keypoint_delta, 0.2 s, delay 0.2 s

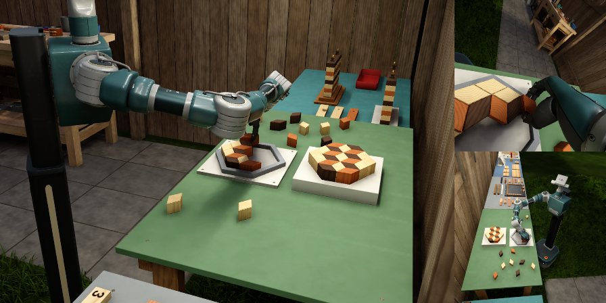R 80 587 1428, 0 100 -2, -64 1 77, 30, tips 14 24 124, 23 69 126, 6 69 125, -10 43 56, -22 42 51. Base. Camera 650, 1 41 91, 100 -1 0

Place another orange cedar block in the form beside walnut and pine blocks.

R498516502491501511510501488t502510497i499494499m500495499r500500500l500500500 B500500500
